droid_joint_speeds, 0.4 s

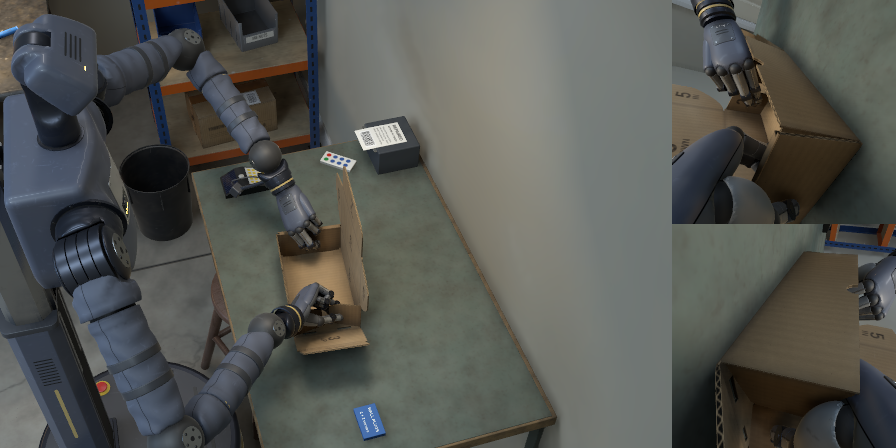R joints 16 49 -55 111 3 -22 -25, 501 -141 35, 83 -7 -55, 9 100 0, 0, tips 12 39 124, 21 53 125, 5 50 125, -10 43 56, -22 42 51. L joints 70 44 -107 103 58 -16 -32, 502 76 40, 51 -9 -85, 11 99 -4, 4, tips 14 -41 124, 23 -60 123, 6 -60 123, -10 -44 56, -22 -41 50. Torso joints 739. Base. Camera 221 -1229 1543, 17 66 -74, 97 -25 0

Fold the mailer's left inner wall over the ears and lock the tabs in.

[-0.03, 0.00, 0.02, 0.02, -0.02, 0.00, 0.01, 1.00, 0.000, 0.000, 0.000, 0.000, 0.000, 0.000, 0.000, 0.000, 0.000, 0.000, 0.000, 0.000, 0.000, 0.000, 0.000, 0.06, 0.03, 0.08, 0.15, -0.02, -0.18, 0.10, 0.88, -0.008, 0.062, 0.019, 0.002, -0.018, 0.003, 0.000, -0.024, 0.006, -0.002, -0.002, 0.001, 0.000, 0.000, 0.000, 0.002, 0.000, 0.000, 0.000]
